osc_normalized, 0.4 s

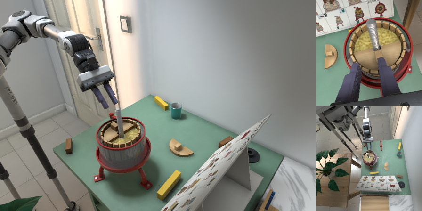R 620 116 264, 58 -34 -75, -51 -86 0, 27. Base. Camera 928 -423 646, -21 81 -55, 97 24 -2

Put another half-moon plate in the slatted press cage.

[0.000, 0.000, 0.000, 0.000, 0.000, 0.000, 0.51, -0.038, 0.421, -0.071]
